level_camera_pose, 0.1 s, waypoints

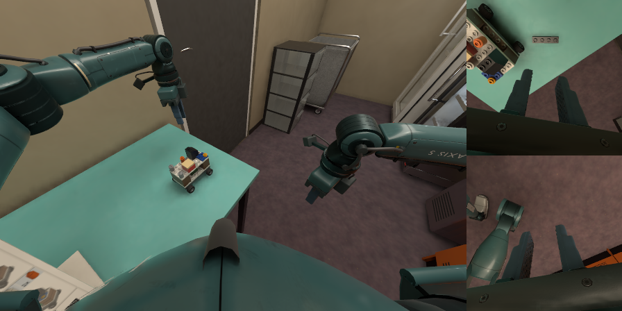R 226 385 222, 1 100 0, 80 -1 60, 30. L -188 306 489, 6 100 0, -3 1 100, 31. Base. Head -3 46. Camera 498, 0 72 70, 100 0 0
R557596306501600500580499560030 L453577372506600500497501600031 B500500500 E500500

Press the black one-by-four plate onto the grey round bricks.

R557596306501600500580500560030 L453582372505600499520500598031 E503500
